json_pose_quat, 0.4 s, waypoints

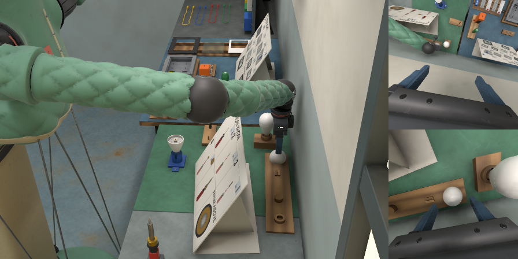R 839 187 82, 0 0 -100, 3 100 0, 76. L 821 362 639, 0 0 -100, 0 100 0, 110. Camera 718 -1155 1037, -11 82 -56, 99 11 -4
{"right": {"position": [0.839, 0.187, 0.082], "rotation": [0.000, 0.014, 1.000, 0.001], "gripper": 0.076}, "left": {"position": [0.821, 0.362, 0.639], "rotation": [0.001, 0.000, -1.000, 0.000], "gripper": 0.110}}

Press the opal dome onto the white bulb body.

{"right": {"position": [0.840, 0.186, 0.072], "rotation": [0.000, 0.015, 1.000, 0.001]}, "left": {"position": [0.822, 0.362, 0.639]}}
